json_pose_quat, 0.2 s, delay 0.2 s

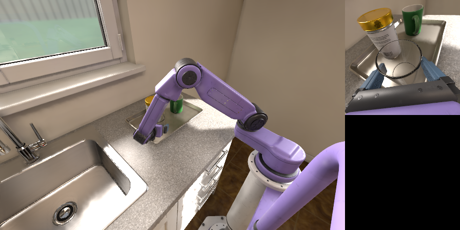R 489 121 954, 48 -71 -51, -83 -56 0, 94. Camera 40 477 1441, 56 -58 -60, -72 -69 0
{"arm": {"position": [0.489, 0.121, 0.954], "rotation": [0.232, 0.765, -0.408, 0.440], "gripper": 0.094}}

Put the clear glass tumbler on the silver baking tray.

{"arm": {"position": [0.478, 0.136, 0.976], "rotation": [0.231, 0.765, -0.408, 0.440]}}
